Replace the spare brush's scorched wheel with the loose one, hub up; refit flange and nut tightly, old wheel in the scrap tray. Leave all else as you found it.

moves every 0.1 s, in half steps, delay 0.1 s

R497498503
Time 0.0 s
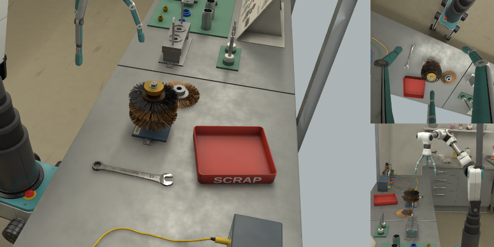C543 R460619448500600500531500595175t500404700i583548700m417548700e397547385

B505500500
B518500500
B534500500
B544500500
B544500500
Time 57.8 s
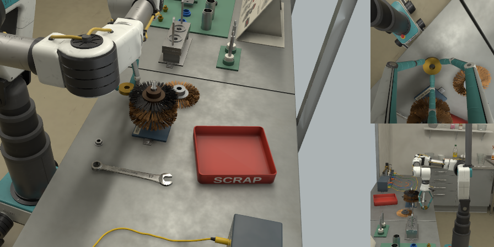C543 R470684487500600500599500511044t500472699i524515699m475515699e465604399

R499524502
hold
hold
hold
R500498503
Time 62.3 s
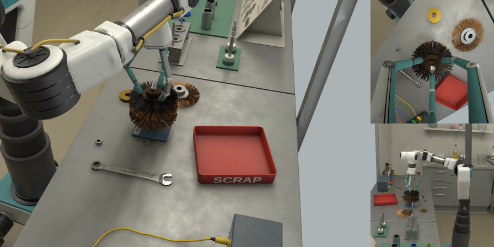C543 R492658454500600500599500511056t500466699i530517699m470517700e451596376

Rt500504500i496498500m505497500
Rt500504500i496497500m505497500
Rt500504500i496497500m505497500
Rt500504500i496498500m505497500
Rt500504500i496498500m501500499
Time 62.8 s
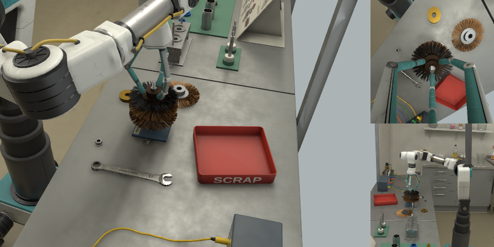C543 R492658454500600500599500511041t500473699i523513699m478513700e451596376

Rt500504500i496498500m500500499
Rt500504500i496498500
R497498503t500499500i499500500
Rt500505498i492495497m508495498
Rt500512496i484490494m516490495
Rt500517495i478487492m522487493
R497494503t500512497i484490495m516491495
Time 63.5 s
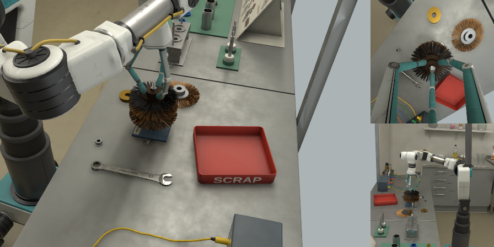C543 R492658454500600500599500511034t500477698i519512699m479512699e451596376

R497476503
R497452503
R497422503i484489494e495460506
R503406500e492452506
R531408487500506500500t500513497i483489494m517489495e497452513
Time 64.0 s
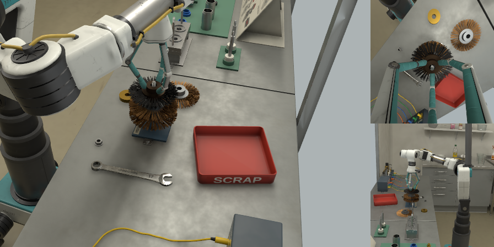C543 R492652454500600500599500511033t500477698i519512699m480512699e450593377

R563424471500514500500t500515496i481488493m519488493
R596452455500522500500t500517495i478486492m521487492
R617476446500524500500t500518494i477486491m522486491
R625500442498526499500i478486491
R625520439498528499500
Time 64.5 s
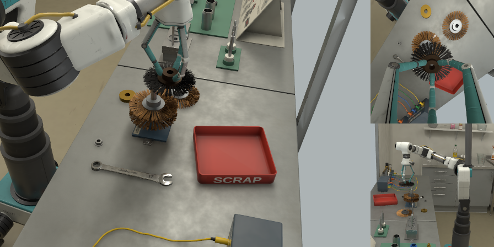C543 R505639448499600501600501501032t500477699i518511699m480512699e451587380

R619542443498528499500
R613562445498528499500
R603580450498526499500
R595594454498526496500
R587602460498526496500
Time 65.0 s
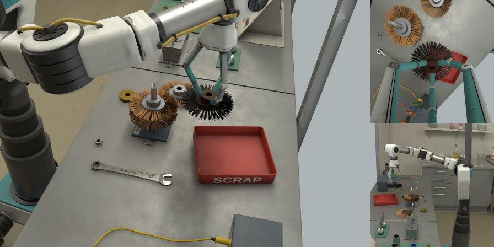C543 R529648436499600501598502482032t500478698i518512699m480512699e457592387

R579602464498526496500
R565588471498522499500
R550570477498518499500
R531544484
Ri479484491
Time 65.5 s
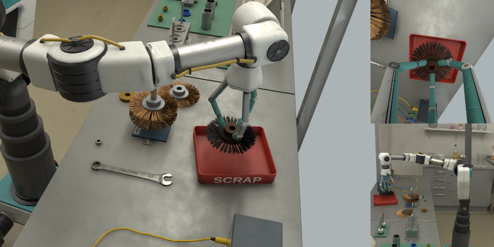C543 R545667428499600500594501466032t500478698i518512699m480512699e463601394

hold
hold
hold
R497518503
R497538503
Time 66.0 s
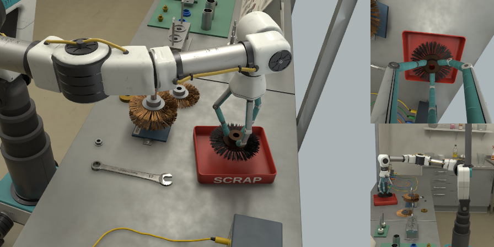C543 R547671427500600500593500464032t500477698i519511699m480512699e463603396

R499552502
R499552502
R499546502
R496538502
R499528502t500518495m521485491
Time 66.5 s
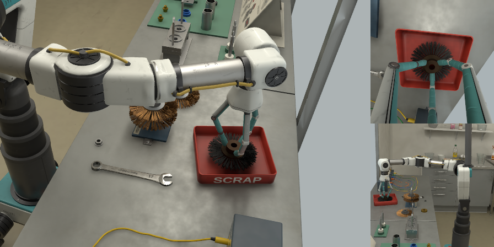C543 R547681427500600500593500464032t500477698i519511699m480512699e463608395

R497520503
R497510503
R497504503
hold
hold
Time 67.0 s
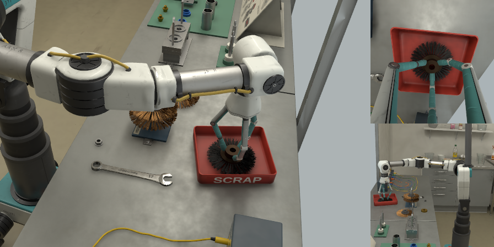C543 R547684427500600500593500464032t500477699i518511699m480511699e463610395

hold
Rt500509497i489492496m511492496
Rt500500499i500500501m500500501
Rt500499500i501500500m499500500
Rt500499500i501501500m499501500
Rt500499500i501501499m499501499
Rt500498500i502501500m498501500
Rt500492500i509505500m493504500
Rt500491501i510506501m491505501
Ri508504500
Rt500497501
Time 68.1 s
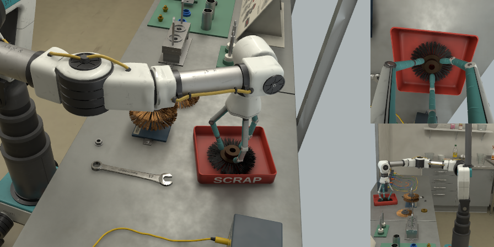C543 R547684427500600500593500464053t500467699i528516700m472516699e463610395

hold
hold
R499488502
R499470502
R491456514
R479454535
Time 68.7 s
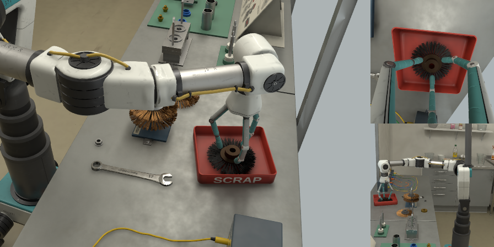C543 R547681427500600500593500464059t500464700i532518699m469518700e463608395

R465462562
R452470587
R441476604
R434480614
R431482619e506484518
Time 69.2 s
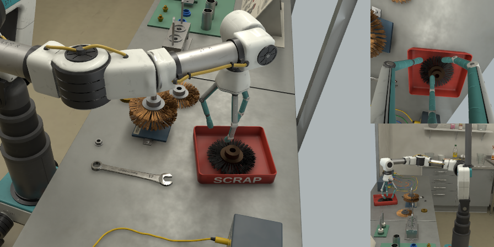C543 R539676441500600500593500464059t500464700i532518699m469518700e463605394

R431484622
R431488622
R431492619
R431498619
R431500619
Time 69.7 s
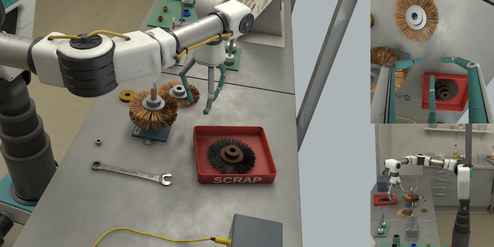C543 R526673465500600499593500464059t500464700i532518699m469518700e465602399

R433504619
R436508616
R442510602
R450510586
R465506562
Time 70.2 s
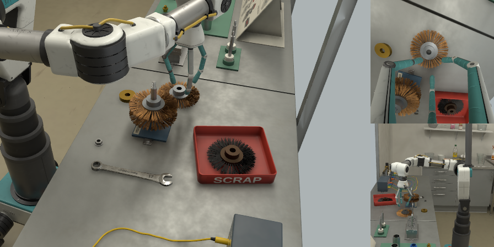C543 R513675487500600499593500464059t500464700i532518699m469518700e468603410

hold
R490500515
hold
hold
hold
R499518504t500503500i498499500m503498500
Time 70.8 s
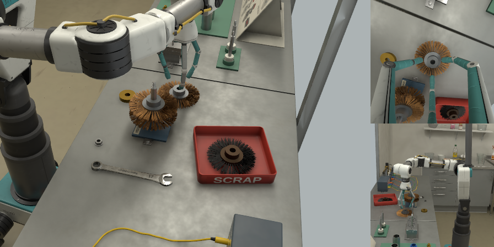C543 R510676493500600500593500464059t500464700i532518699m469518700e469603414

R499538504t500504499i496498499m504498499
R499548504t500510498i488493498m512493497
R500546503t500501500i499500500m502499500
R500534503m497502501
R499522504i504503501
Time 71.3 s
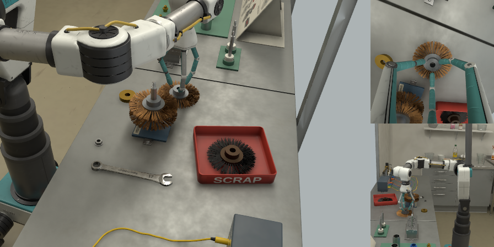C543 R510682493500600500593500464042t500471699i524513698m477513698e469607414

hold
R497504503
hold
hold
hold
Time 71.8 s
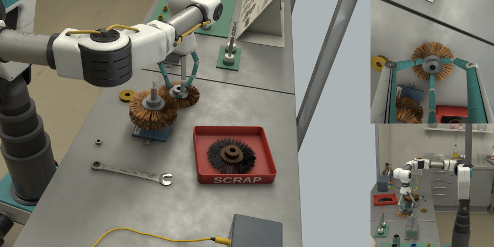C543 R510685493500600500593500464052t500468699i528516699m472516699e469608414

Rt500505500i496498500m504498500
hold
Rt500505500i496498500m504498500
Rt500505500i497498500m504498500
Rt500505500i497498500m504498500
Rt500505500i497498500m504498500
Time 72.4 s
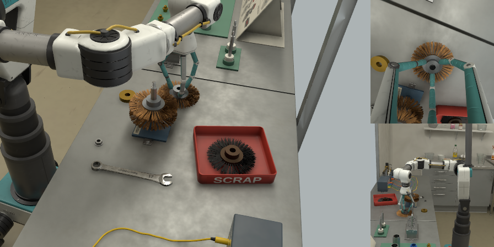C543 R510685493500600500593500464038t500476699i523513699m478513699e469608414

Rt500505500i496498500m499500500
Rt500504499i495497499m505497499
Rt500509497i488492496m514492496
Rt500511496i486491495m517490494
R499490502m515491495
R499472502t500510497i486493496
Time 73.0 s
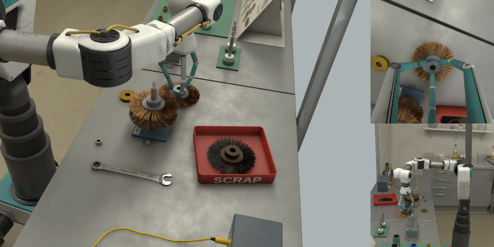C543 R510685493500600500593500464033t500479699i521512699m479512699e469608414

R497446500500498500500
R497424497500492500500t500510497i485493495m515490495
R495402496500486500500
R495384493500480500500t500512496i483491494m518489493
R493370489500478500500t500514496i481490494m521488493
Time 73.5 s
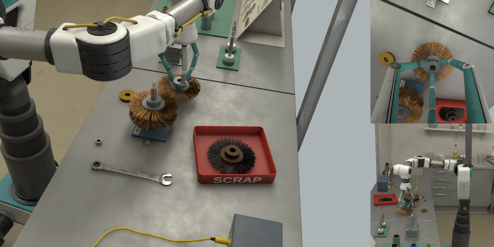C543 R510673493500600500595500469033t500479699i520512699m479512699e469601413

R490360484500476500500t500515495i480490493m522488492
R483362470500474500500
R474368453500474500500
R463390428500474500500
R452418404500474500500
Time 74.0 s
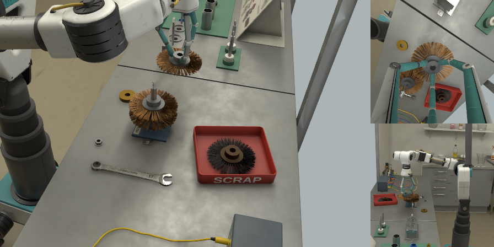C543 R508649488500600500599500484032t500480698i520512699m479513699e466590410

R445448387499474502500e450470391
R443472378497474500500e439472382
R443488383499476502500e436480388
R447498394499478502500
R458508416499482502500
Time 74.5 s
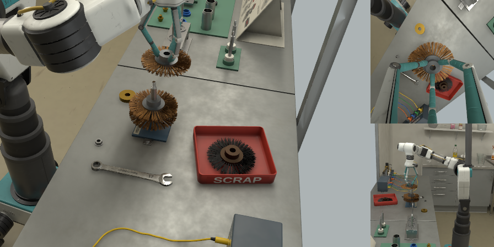C543 R498638466501600500600499502032t500480698i520512699m479513699e456583389

R470518445499488502500
R482522472499492502500
hold
hold
R499500502
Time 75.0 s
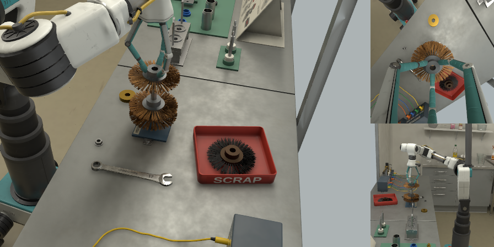C543 R492641454500600500599500511032t500480698i520512699m479513699e449586378

hold
hold
Rt500513496i479491493m521487492
hold
R497498503
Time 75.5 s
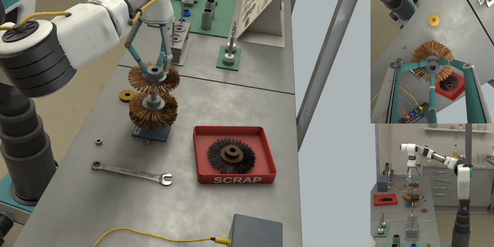C543 R492642454500600500599500511032t500480698i520513699m479512699e449586378

R496502505
R496510505
R496518505
R497518503i481489493m523489492
hold
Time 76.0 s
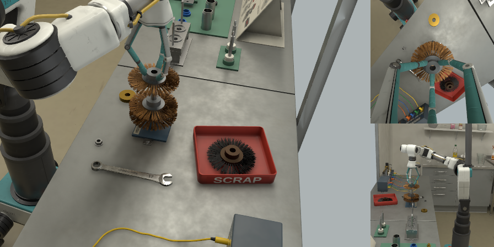C543 R492644454500600500599500511032t500480698i519513699m479512699e450587378

hold
hold
hold
R499506504
R499516504
R499530504i479491493m523487491
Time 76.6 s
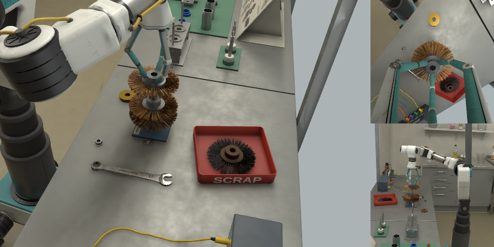C543 R492646454500600500599500511032t500480698i520512699m479513699e450588377

R499538502
R499540502m522488492
R499540502
R497534503
R497528503
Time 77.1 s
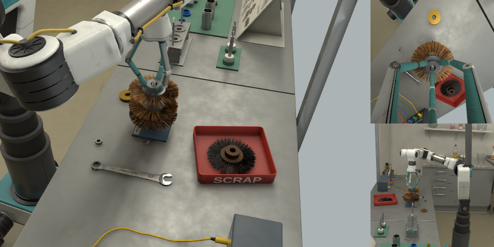C543 R492654454500600500599500511032t500480698i519513699m479513699e450593376

R497522503
R499516504
hold
hold
hold
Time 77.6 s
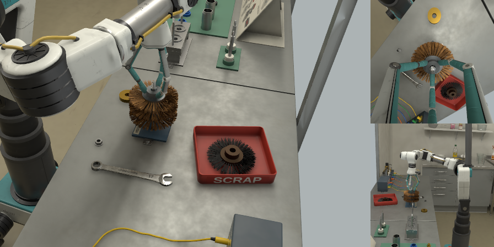C543 R492658454500600500599500511032t500480698i519513699m479512699e451595376

R499500502t500509497i485492495m518492494
Rt500503499i495497498m506497498
Rt500499500i500501500m499500500
Rt500499500i501501500m499501500
Rt500499500i501501500m499501500
Rt500498500i502501500m498501500
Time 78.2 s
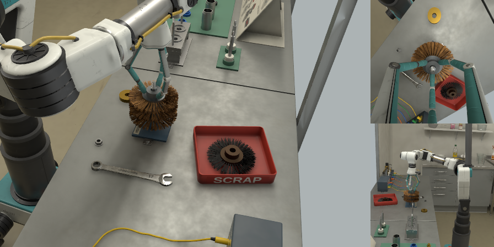C543 R491658454500600500599500511037t500478699i521514699m477514699e450595376

Rt500493500i505503500m496502500
Rt500487500i510505500m491505500
Rt500486501i511505501m490506500
Rt500490501m493504500
hold
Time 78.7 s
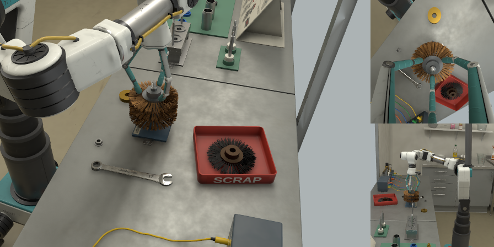C543 R492658454500600500599500511065t500461699i534520700m466520699e450595376

hold
R499494504
R499476504
R499454504
R495430509
R488418518e499456514
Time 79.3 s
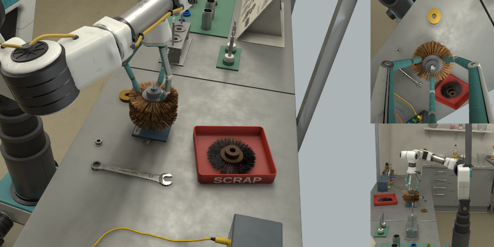C543 R492655454500600500599500511067t500460700i534520700m465520699e450593376

R467432550e507458526
R444456584e517464542
R428484609
R422504620
R423530616
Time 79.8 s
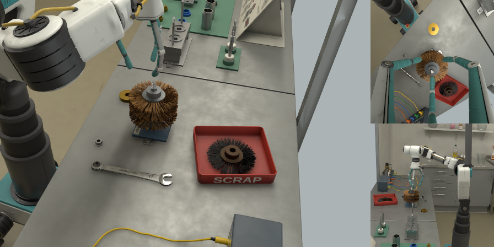C543 R485644465500600500599500511067t500460700i534520700m465520699e453585383

R429558605
R446590582
R460614558e529550531
R475628537
R484630523
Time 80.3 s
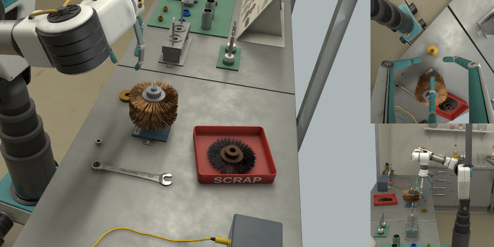C543 R472657484500600499599500511067t500460700i534520700m465520699e461589396

R489614517
R491592511
R494558508
R496530505
hold
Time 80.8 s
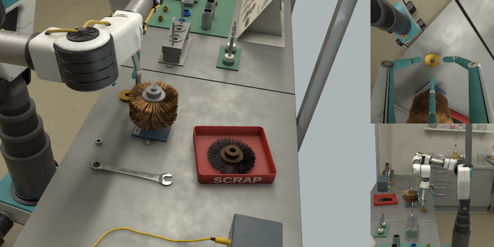C543 R470678487500600500599500511067t500460700i534520700m465520699e464600399

hold
hold
hold
R499518502t500501500i498499500m501499500
R497538503t500506499i492495498m507495499
R497548503t500502500i498499500m502499500
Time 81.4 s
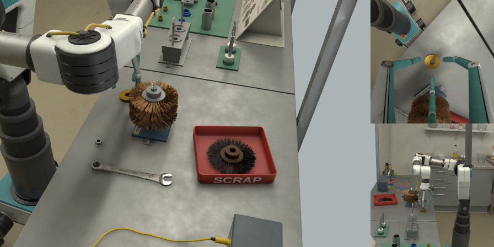C543 R470681487500600500599500511065t500461700i533519700m466520699e464602399

R497546503t500504499i496497499m505497499
R497532503t500499501i503502501m498501501
R499522502
hold
hold
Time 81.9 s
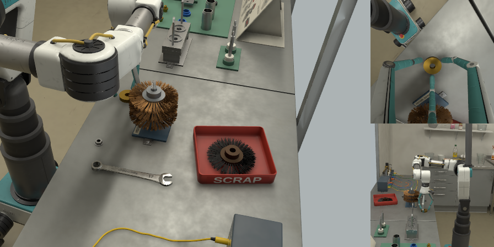C543 R470689487500600500599500511060t500463700i531518700m469518700e465606399

hold
hold
Rt500504500i497498500m503499500
Rt500506500i495497500m505497500
Rt500506500
Rt500506500i495497500m505497500
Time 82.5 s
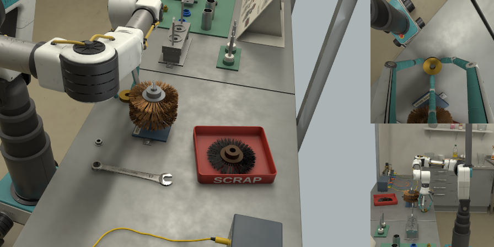C543 R470689487500600500599500511053t500468700i528517700m472516700e465606399

Rt500506500i495497500m505497500
Rt500506500i495497500m501500500
Rt500505498i495497498m506497498
Rt500510497i488493496m513492496
Rt500514496i482489494m520488494
Rt500514496i481489494
R499496504t500514496
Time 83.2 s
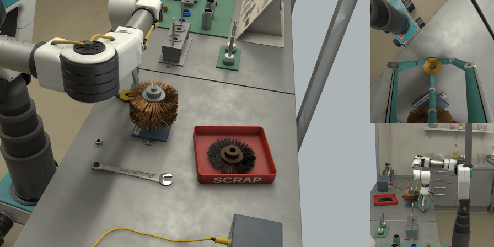C543 R470689487500600500599500511044t500473699i525515699m475515699e465606399

R499482504
R499462504
R495438506
R492420509
R493400512
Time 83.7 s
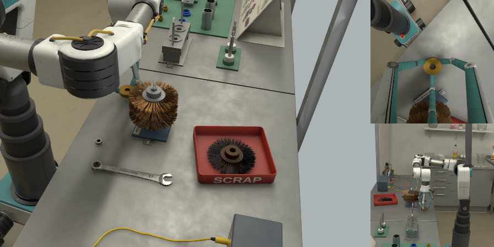C543 R470684488500600500599500511044t500473699i525515699m475515700e465604399

R490386515e492432506
R489372517e491428511
R490366515e488426511
R499364502
R511370483
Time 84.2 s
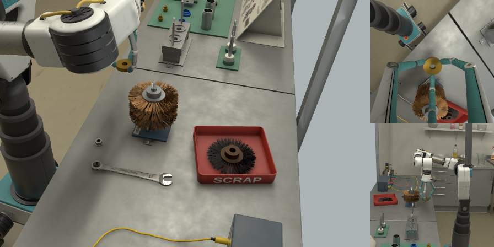C543 R468660490500600500599500511044t500473699i525515699m475515700e463591401

R531394453
R549422424
R564454403
R569476391
R571490388e461516421
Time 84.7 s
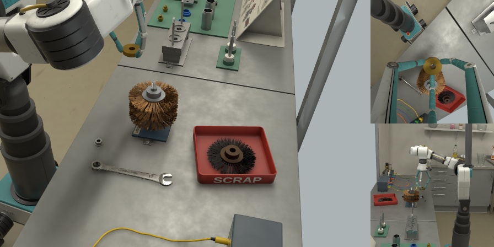C543 R476643477500600500599500511044t500473699i525515699m475515700e458584393

R570496392e462512430
R564500403e466514441
R554504418
R539514444
R524522468
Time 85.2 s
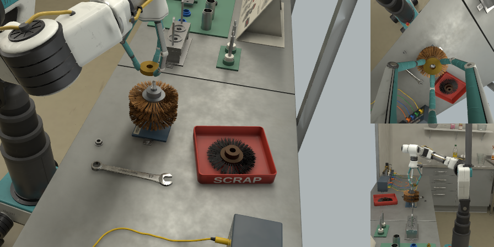C543 R490643457499600501599500511044t500473699i525515699m475515700e451587380

R510520488
R503510497
hold
R499498502498500499500
hold
Ri482488494m519489494
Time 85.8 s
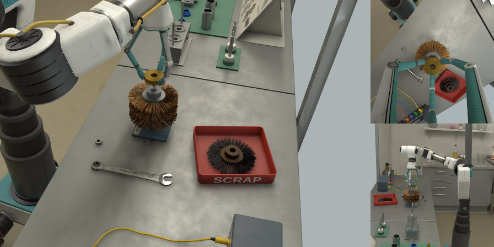C543 R492646454500600500599500511044t500473699i525515699m475515700e450589377

R497498503
R497502503
R497510503
R499518502
R499518502
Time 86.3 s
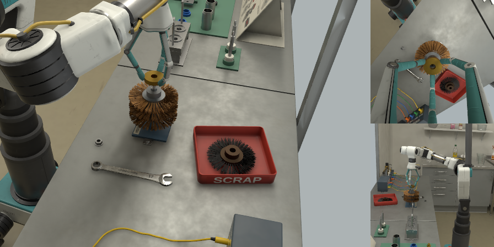C543 R492647454500600500599500511044t500473699i525515699m475515699e450589377

hold
hold
hold
hold
R499506504
R499516504
